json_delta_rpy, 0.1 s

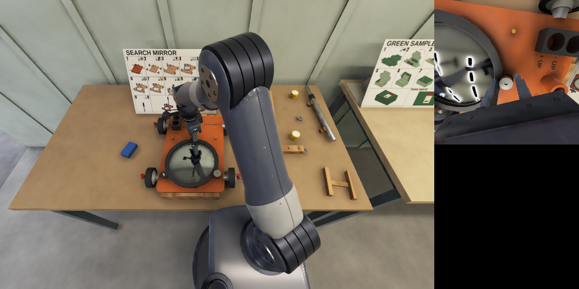R 469 255 83, 0 0 -100, 92 40 0, 36. Base. Head 0 57. Camera 11 154 716, 54 0 -84, 0 -100 0

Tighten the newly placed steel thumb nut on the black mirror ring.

{"arm": {"position": {"x": 0.3, "y": -0.2, "z": 0.0}, "rotation": {"roll": 0.0, "pitch": 0.0, "yaw": 10.8}}}
